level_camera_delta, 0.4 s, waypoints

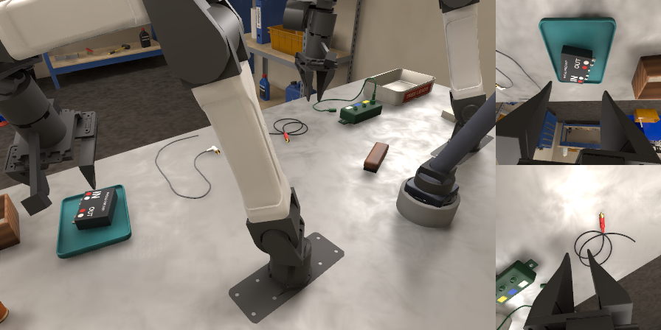R 156 325 788, -15 99 -5, -98 -15 -14, 26. L -312 321 434, -8 90 42, -99 -1 -16, 72. Camera 437, -2 56 83, 100 4 0

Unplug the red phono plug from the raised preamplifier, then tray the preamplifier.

L511483496500501496500
